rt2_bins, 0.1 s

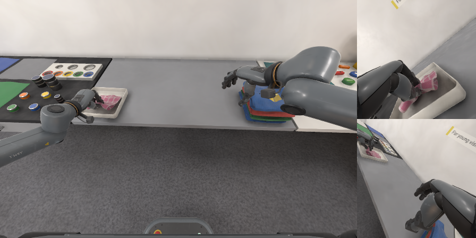R 521 -196 965, 20 10 -97, 86 45 23, 67, tips 16 5 124, 27 89 125, 6 89 125, -16 89 121. L 619 371 823, 51 -3 -86, -86 7 -51, 0, tips 14 -38 124, 24 -52 125, 6 -53 126, -13 -48 121. Base. Head 0 50. Camera 127 0 1293, 64 0 -77, 0 -100 0

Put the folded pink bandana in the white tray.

0 128 128 128 128 128 128 77 128 128 128 128 128 128 128 128 128 128 128 128 128 128 127 128 129 128 255 128 128 128 128 128 128 128 128 128 128 128 128 128 128 128 128 128
